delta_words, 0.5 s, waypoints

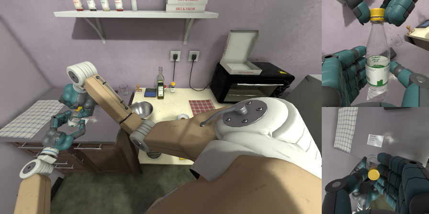R -426 405 440, -55 81 20, 84 51 20, 20, tips 0 -30 180, 43 15 183, 14 15 183, -14 15 183, -43 15 183. L -507 503 433, 0 -4 100, 81 58 2, 51, tips 0 45 180, 43 -32 183, 14 -32 183, -14 -32 183, -43 -32 183. Camera 641, 0 67 74, 100 -1 0

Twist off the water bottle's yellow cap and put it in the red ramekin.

R up 1 away 3 tipaway 21 ccw 29 tipright 2 close 15t500523492i500490496m500487494r500488494l500490496 L up 1 tipnear 3 cw 4 close 15t500476494i500510497m500511498r500511498l500511498
